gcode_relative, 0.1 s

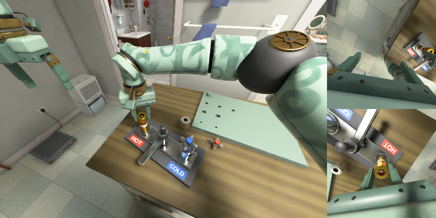R 466 116 124, 0 -1 -100, -33 94 -1, 39. L 436 369 272, 0 0 -100, 0 -100 0, 110. Base. Camera 181 7 441, 73 6 -69, 8 -100 0

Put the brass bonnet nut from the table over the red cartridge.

T1 G91 G1 X-0.3 Y0.3 Z-0.9 A0.0 B0.0 C0.0 S0.3
